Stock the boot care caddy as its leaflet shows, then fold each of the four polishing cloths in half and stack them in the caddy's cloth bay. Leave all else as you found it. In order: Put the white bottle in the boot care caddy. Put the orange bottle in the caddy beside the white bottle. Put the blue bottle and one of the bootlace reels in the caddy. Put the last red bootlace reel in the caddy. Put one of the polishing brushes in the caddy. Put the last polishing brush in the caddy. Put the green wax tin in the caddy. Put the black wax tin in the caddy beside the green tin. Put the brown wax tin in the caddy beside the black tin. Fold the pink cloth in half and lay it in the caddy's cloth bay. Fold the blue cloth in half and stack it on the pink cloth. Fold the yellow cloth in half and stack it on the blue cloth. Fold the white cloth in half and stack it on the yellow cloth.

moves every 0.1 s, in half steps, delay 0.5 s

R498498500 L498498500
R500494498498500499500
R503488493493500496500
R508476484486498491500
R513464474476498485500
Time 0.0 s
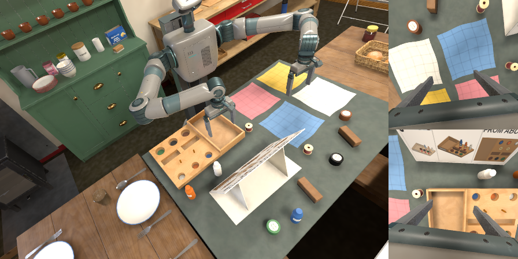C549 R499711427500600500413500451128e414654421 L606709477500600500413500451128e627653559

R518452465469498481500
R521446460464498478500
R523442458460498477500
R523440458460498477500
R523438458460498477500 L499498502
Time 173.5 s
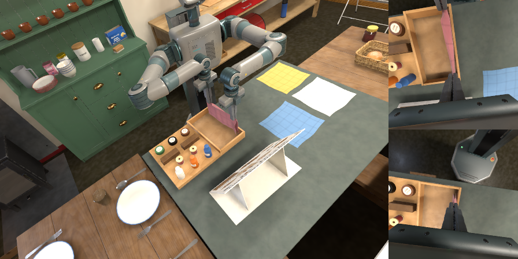C549 R485713483500600500579500561002e412648441 L515713444500600500579500561003e577650502

R474526484 L476526483
R473526482 L473526482e466512485
R471528482 L471528480
R471530482 L473528480
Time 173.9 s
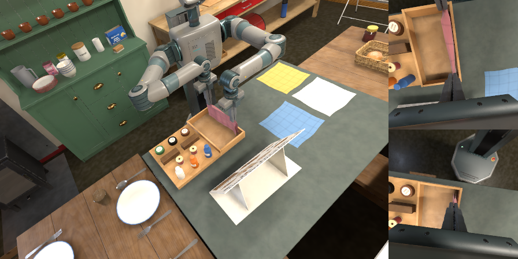C549 R484717482500600500579500561002e411651441 L514717443500600501579500561003e575653502

R471530480 L473530480
R471532480e455520510 L473532480
R471532480 L473532480
R471532480 L473532480
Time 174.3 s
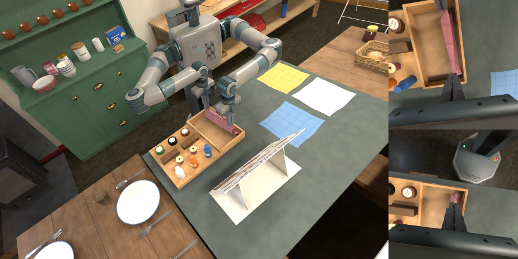C549 R479722479500600501579500561002e404655441 L509722439500600501579500561003e570655499

R471532482 L473532480
R473532482 L473532480
R473534482 L473532482
R473534482 L473532482
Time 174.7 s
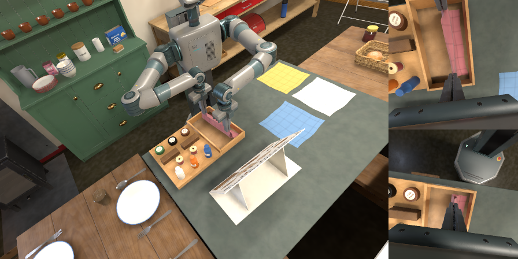C549 R474728475500600501579500561002e396659443 L504728435500600501579500561003e563659497

R474532484 L476532483
R476530485 L477530483
R481528488 L480528486
R483526490 L483524490
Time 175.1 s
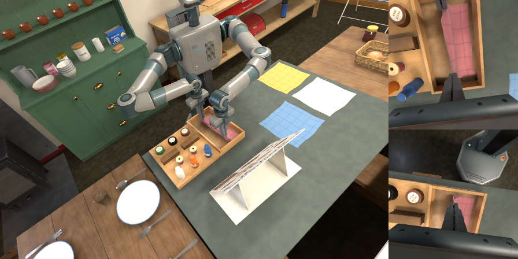C549 R469734471500600500579500561002e389663445 L499734432500600501579500561003e556663495

R488518493 L488518493
R491512496 L493512496
R496506499
hold
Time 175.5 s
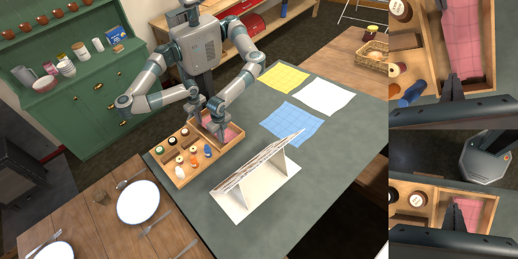C549 R464740468500600501579500561002e383666448 L494740428500600501579500561003e550667494

L500500502
hold
hold
R500500502500500500510 L500498502500500500510
